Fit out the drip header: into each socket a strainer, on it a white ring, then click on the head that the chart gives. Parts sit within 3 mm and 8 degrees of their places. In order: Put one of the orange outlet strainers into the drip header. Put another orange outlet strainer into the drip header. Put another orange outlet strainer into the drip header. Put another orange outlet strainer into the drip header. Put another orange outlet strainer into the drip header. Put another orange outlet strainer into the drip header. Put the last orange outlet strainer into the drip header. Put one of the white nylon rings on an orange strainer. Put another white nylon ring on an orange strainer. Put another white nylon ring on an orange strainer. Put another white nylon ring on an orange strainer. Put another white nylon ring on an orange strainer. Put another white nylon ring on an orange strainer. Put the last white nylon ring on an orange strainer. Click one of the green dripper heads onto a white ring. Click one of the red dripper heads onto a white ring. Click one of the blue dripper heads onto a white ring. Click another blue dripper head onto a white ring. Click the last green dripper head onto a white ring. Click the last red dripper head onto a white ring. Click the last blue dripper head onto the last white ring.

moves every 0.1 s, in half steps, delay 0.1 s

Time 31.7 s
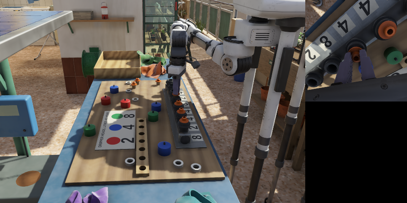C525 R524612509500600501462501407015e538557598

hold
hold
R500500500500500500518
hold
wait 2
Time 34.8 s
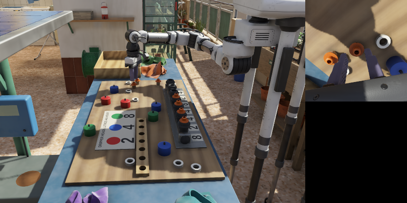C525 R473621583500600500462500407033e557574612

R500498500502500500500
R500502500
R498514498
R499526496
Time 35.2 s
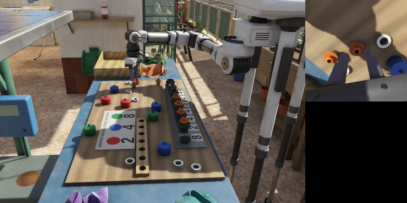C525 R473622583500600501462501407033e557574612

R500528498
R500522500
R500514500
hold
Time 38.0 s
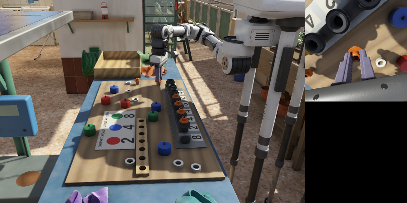C525 R508609544499600501462501407016e564565613

R569476423
R560486436
R545496450
R524500471
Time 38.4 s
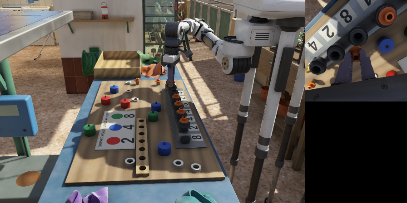C525 R521605530499600501462501407016e560559610

R508500487
hold
hold
R502510500
R504518499
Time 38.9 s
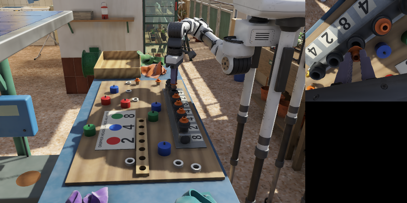C525 R523605528500600501462501407016e558557609

R504524499
R500526498
R500530500
R500530500
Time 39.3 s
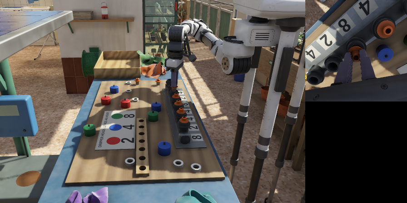C525 R523610527500600501462501407016e558559609

R500520500
hold
hold
R500502500500500500517
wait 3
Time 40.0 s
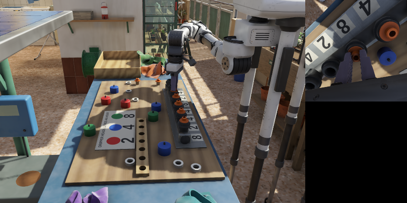C525 R523614527500600501462501407016e557561610

hold
hold
hold
hold
R497472504
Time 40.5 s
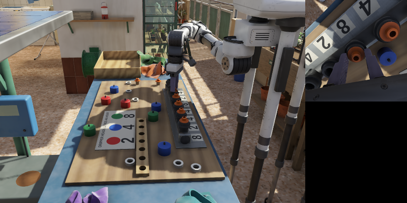C525 R523614527500600501462501407033e557561610

R492446511
R475438537
R457450563
R444476583
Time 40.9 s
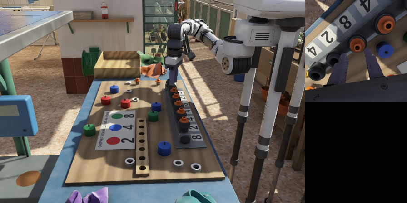C525 R521605530499600501462501407033e560559610

R441502589e546506517
R438520592e547494513
R438526592e533500509
R438528592
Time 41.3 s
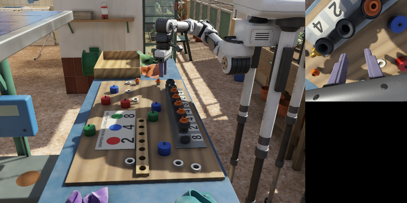C525 R510604548500600500462500407033e569561614

R439530590
R439530590
R439530590
R439530590
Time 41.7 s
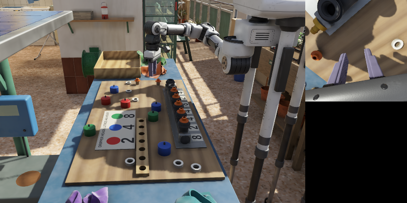C525 R497609567500600500462500407033e571566615

R439530590
R439530590
R441532587
R449534572
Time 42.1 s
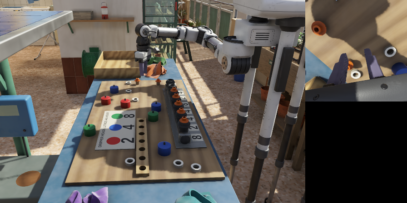C525 R485615586500600500462500407033e569570615

R462534553502500500500
R478522529
hold
hold
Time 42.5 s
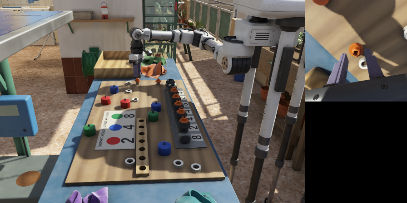C525 R477621598500600500462500407033e564573615

hold
hold
R500514498
R500526498
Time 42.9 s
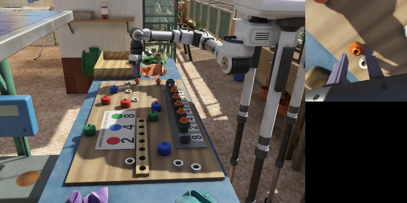C525 R477621598500600500462500407033e564573615

R500530498
R500524500
R500514500
hold
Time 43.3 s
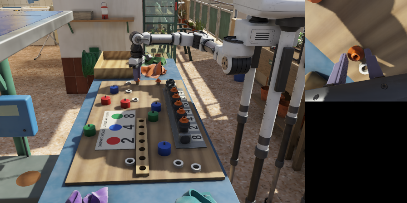C525 R477627598500600500462500408033e565576615

hold
R500500500502500500480
hold
R500500500500500500500
hold
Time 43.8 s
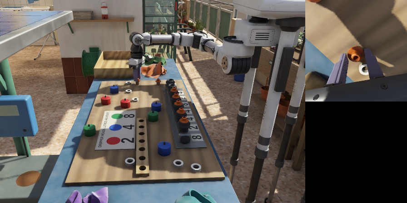C525 R477627598500600501462501408033e565576615

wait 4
R500500500500500500496
hold
hold
R512480488500500500504
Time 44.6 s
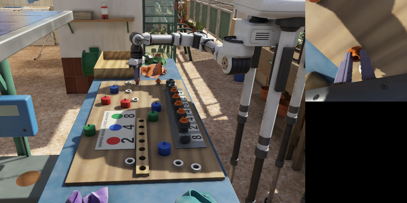C525 R477627598500600501462501408016e565576615

R526460471
R546454446
R563462426
R572466417
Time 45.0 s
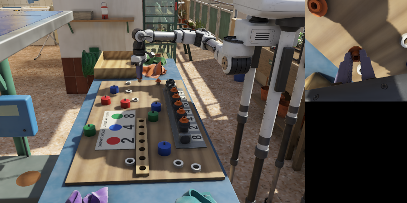C525 R482621592500600501462501408016e568573616

R575466416498500500500
R575466416
R575466416
R575466416
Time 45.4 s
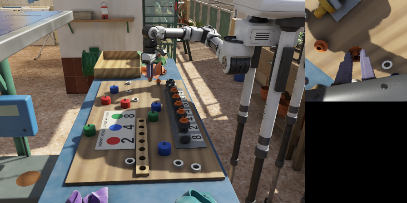C525 R497614575499600501462501407016e575569617

R575466416
R575466416
R572470417
R563482428
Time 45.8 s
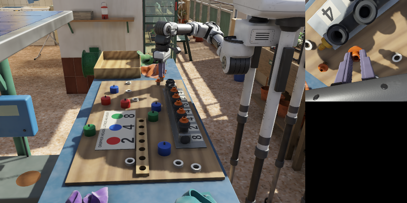C525 R512607557499600502462501407016e578563616

R548494444
R527500467
hold
hold
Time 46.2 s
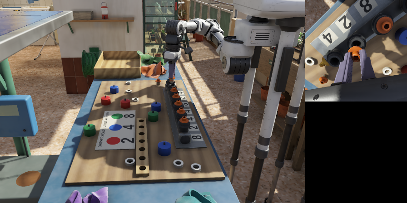C525 R522605546499600502462501407016e577559615

hold
R500510498
R501518496498500500500
R500526498
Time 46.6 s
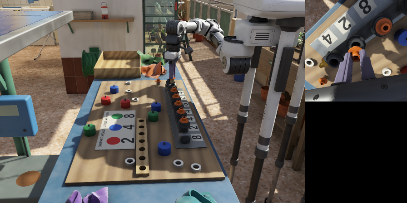C525 R522606545500600501462501407016e577560615

R500528500
R500530500
R502530498
R500520500
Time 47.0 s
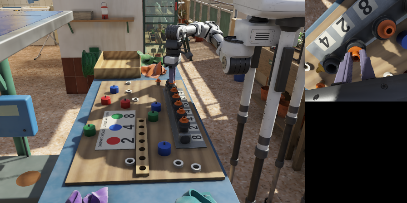C525 R522612545500600500462500408016e577563616

hold
hold
R500502500500500500518
hold
hold
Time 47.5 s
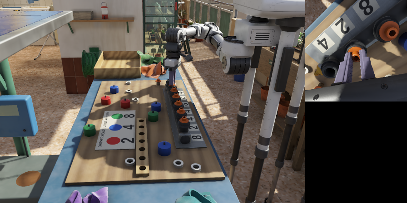C525 R523614545500600500462500407015e577564616

hold
hold
hold
hold
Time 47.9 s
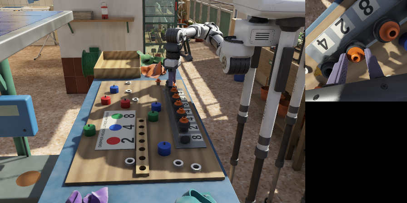C525 R523614545500600500462500407033e577564616

hold
R498468502e505478497
R496442512
R486450544
R475480579
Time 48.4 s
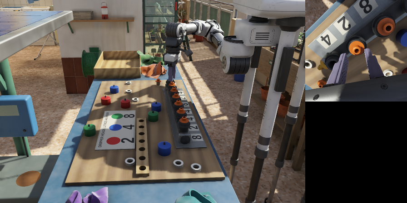C525 R522607547500600500462500407033e578561616

R468510600
R469528607e547532509
R467536608502500500500e548504503
R467538608e538496499
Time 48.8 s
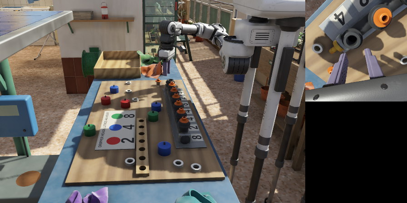C525 R516609567500600499462500407033e587566618

R467540608
R467542604
R471542589
R479540566
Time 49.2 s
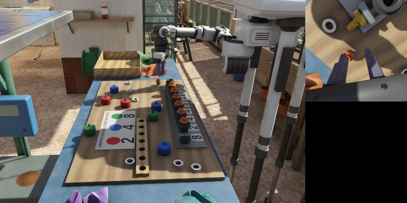C525 R509617589500600500462500408033e593569618

R489528535
R496510514
R500502502502500500500
hold
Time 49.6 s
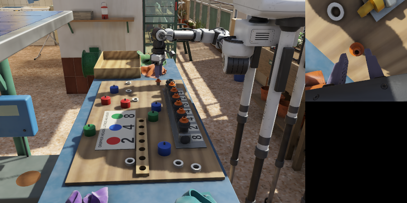C525 R507621596500600500462500407033e593572619

R500502498
R498514498
R496526497
R496530497
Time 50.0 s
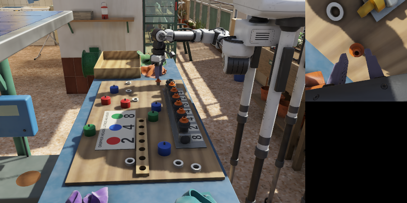C525 R507623595500600500462501408033e593573619

R500526500
R502514500
hold
hold
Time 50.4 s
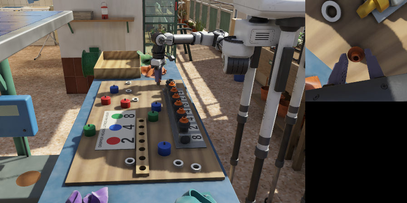C525 R507627595500600500462500408033e593575619

R500500500500500500480
hold
hold
hold
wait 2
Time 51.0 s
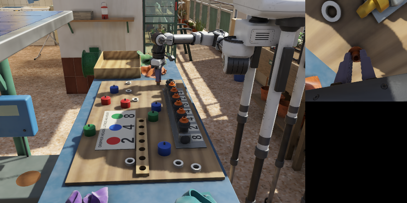C525 R507627595500600500462500408016e593575619

R500500500500500500496
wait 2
R501476496500500500504
R506450487
R517432464500496500500
R528432441500492500500
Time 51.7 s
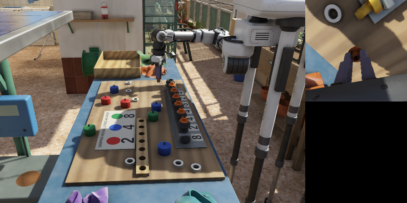C525 R508621593500600501462501407016e593573619

R535436424500484500500
R540444417500480500500
R541452411498478500500
R541462413498478498500
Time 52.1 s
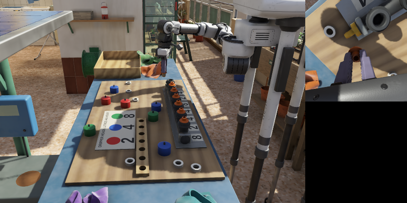C525 R515608577499600501473501404016e594565618

R535482424498482498500
R526500443498486500500
R515506468
R506504489
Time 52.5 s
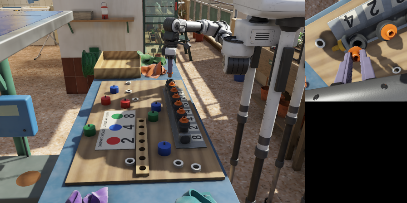C525 R522605564500600501485501401016e592563617

hold
hold
R500508500
R500516500
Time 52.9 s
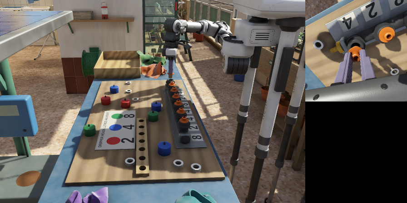C525 R522606563500600500485500401016e592563617

R500524500
R500528500
R500530500
R500530500
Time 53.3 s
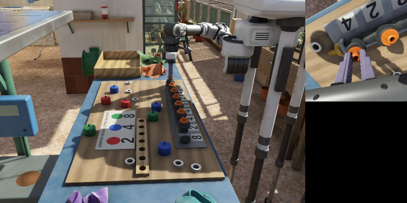C525 R522610563500600500485500401016e592565618

R500520498
hold
R500502500
hold
R500502500500500498517
hold
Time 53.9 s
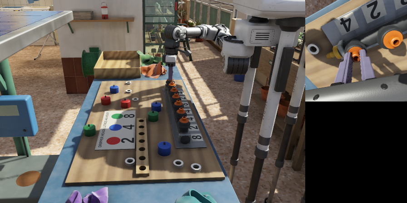C525 R522614563500600500485500401016e592567618

hold
hold
hold
hold
R500470502
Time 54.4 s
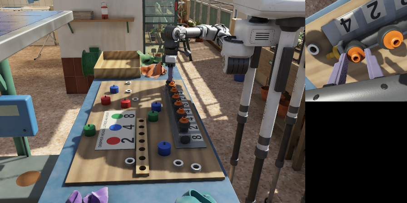C525 R522614563501600500485500401033e591567618

R503446510500498500500
R508452542500496500500e535486497
R515480577500492500513e567500497
R521512598500486500500e581520497
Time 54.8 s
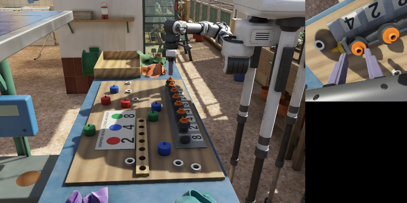C525 R522607564500600500486500401033e594564617

R524536602502480500500e573540496
R521556594502476500500
R517568579502478500500
R511574550500482500500
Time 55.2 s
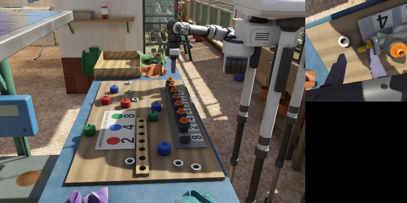C525 R527612586500600500499500400046e610572617

R505568523502488500500
R501544504502492500500
hold
hold
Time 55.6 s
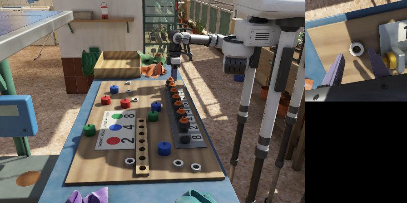C525 R529625593500600501509501400046e614581616

hold
R498518498
R496536497
R496538497
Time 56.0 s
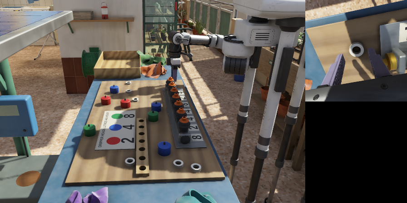C525 R529626593500600501509501400046e614581616

R498526500
R500518500
R500512500
R500506500
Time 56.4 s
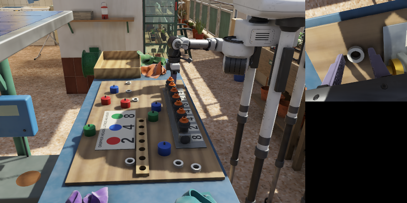C525 R528633593500600501509501400046e614584616

R500502500
hold
R500500500500500500482
hold
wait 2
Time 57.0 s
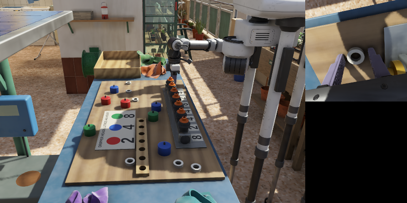C525 R528634593500600501509501400046e614585616

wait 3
R500500500500500500496
hold
hold
R500474500500500500504
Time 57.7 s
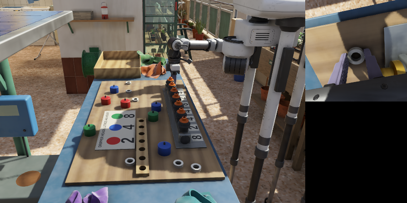C525 R528634593500600501509501400031e614585616

R500444498
R498418488500504500500
R494410471500506500500
R486422443498510500500
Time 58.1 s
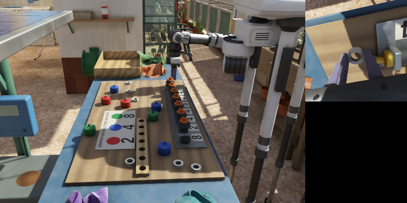C525 R528621591500600501507501400031e613580616

R481442419498514500500
R479456404500516500500
R479464404500514500500
R483478417498512500500
